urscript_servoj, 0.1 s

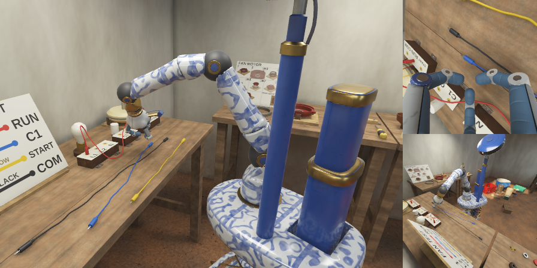R joints -30 27 4 90 -37 67 -64, 549 156 77, 31 -43 -85, -31 79 -52, 22, tips 0 -19 132, 17 9 132, -17 9 132. Torso joints 358. Base. Camera -370 763 542, 64 -66 -39, -71 -70 3
servoj([-0.5151, 0.4685, 0.0765, 1.5673, -0.6511, 1.1754, -1.1189])
rq_move(215)
set_thumb([0.000, -0.019, 0.132])
set_index([0.017, 0.009, 0.132])
set_middle([-0.017, 0.009, 0.132])
set_torso([0.358])
set_base([0.000, 0.000, 0.0000])

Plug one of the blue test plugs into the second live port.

servoj([-0.5331, 0.5103, 0.0703, 1.6014, -0.7378, 1.1687, -1.1798])
set_index([0.016, 0.010, 0.133])
set_middle([-0.017, 0.010, 0.133])
